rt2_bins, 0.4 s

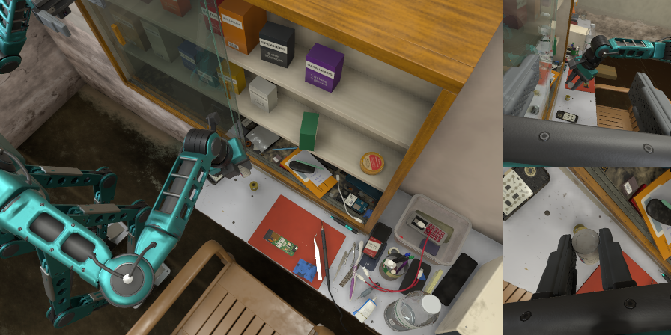R 441 -416 112, 34 -6 -94, 81 -49 33, 26. L 402 -30 420, 9 -99 -7, -100 -9 3, 94. Camera 182 -783 960, 29 36 -89, 66 -75 -9

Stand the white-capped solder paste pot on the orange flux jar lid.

0 137 106 139 154 98 85 206 128 128 128 128 128 128 0
